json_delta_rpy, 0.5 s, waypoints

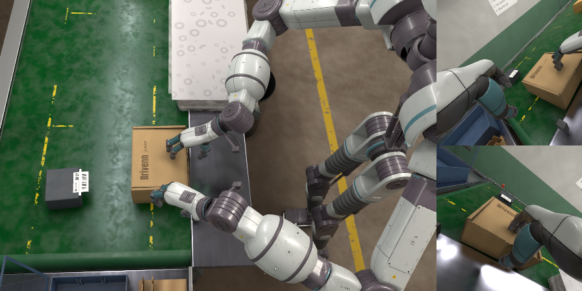R 644 -2 114, 20 0 -98, 98 2 20, 79, tips 21 9 154, 30 107 155, 6 109 155. L 693 241 234, 23 -12 -97, -85 46 -26, 56, tips 21 -20 154, 30 -96 155, 6 -97 155. Base. Camera 692 777 1480, -10 -51 -85, -100 5 8

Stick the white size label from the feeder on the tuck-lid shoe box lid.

{"right": {"position": {"x": 1.2, "y": -13.7, "z": 41.0}, "rotation": {"roll": 0.0, "pitch": 0.8, "yaw": 0.0}, "grip": 0.69, "thumb": {"thumb_x": 0.0, "thumb_y": -3.3, "thumb_z": 0.0}, "index": {"index_x": 0.0, "index_y": 3.5, "index_z": 0.0}, "middle": {"middle_x": 0.0, "middle_y": 0.7, "middle_z": 0.0}}, "left": {"position": {"x": 0.5, "y": 0.0, "z": 0.2}, "thumb": {"thumb_x": -0.2, "thumb_y": 0.0, "thumb_z": 0.0}, "index": {"index_x": -0.1, "index_y": 0.2, "index_z": -0.2}, "middle": {"middle_x": 0.0, "middle_y": 0.2, "middle_z": 0.0}}, "base": {"forward": -0.1, "left": 0.0, "turn_left": 0.0}}
